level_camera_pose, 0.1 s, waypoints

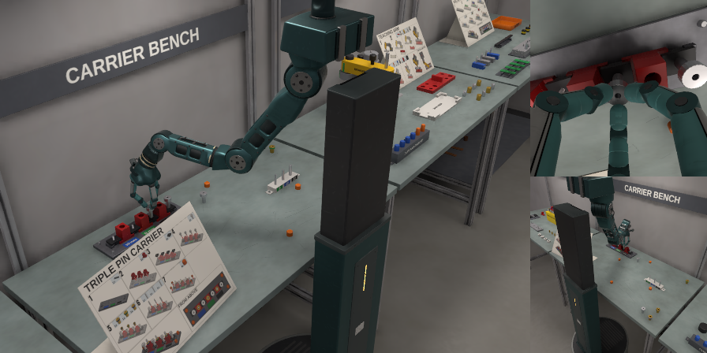R -403 1087 1621, 1 100 -1, 99 -1 10, 14, tips 0 -15 152, 14 8 152, -13 7 152. Base. Camera 1174, -1 52 85, 100 1 0
R399772655501600499599499510014t500500500i500500500m500500500 B500500500

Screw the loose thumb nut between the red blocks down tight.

R399771655500600500590500543014t500500501i500499500
